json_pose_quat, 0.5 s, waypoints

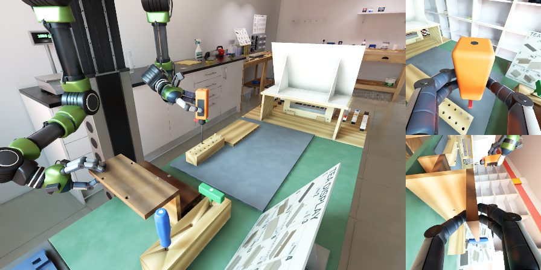R 368 -321 142, 60 80 0, 0 -1 100, 11, tips 0 -14 146, 12 14 147, -12 15 147. L 468 45 262, 81 42 -41, 46 -89 0, 35, tips 0 24 143, 12 -28 146, -12 -27 146. Base. Camera 932 -538 534, -55 70 -46, 79 61 -1
{"right": {"position": [0.368, -0.321, 0.142], "rotation": [0.224, 0.226, 0.669, 0.672], "gripper": 0.011, "thumb": [0.000, -0.014, 0.146], "index": [0.012, 0.014, 0.147], "middle": [-0.012, 0.015, 0.147]}, "left": {"position": [0.468, 0.045, 0.262], "rotation": [0.128, -0.816, -0.198, -0.527], "gripper": 0.035, "thumb": [0.000, 0.024, 0.143], "index": [0.012, -0.028, 0.146], "middle": [-0.012, -0.027, 0.146]}, "base": [0.000, 0.000, 0.000]}

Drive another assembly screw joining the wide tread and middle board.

{"right": {"position": [0.368, -0.320, 0.142], "gripper": 0.000, "thumb": [0.000, 0.025, 0.116], "index": [0.012, -0.020, 0.126], "middle": [-0.012, -0.019, 0.127]}, "left": {"position": [0.444, 0.152, 0.238], "rotation": [0.127, -0.813, -0.198, -0.532], "gripper": 0.020, "thumb": [0.000, -0.015, 0.121], "index": [0.012, 0.009, 0.130], "middle": [-0.012, 0.009, 0.130]}}
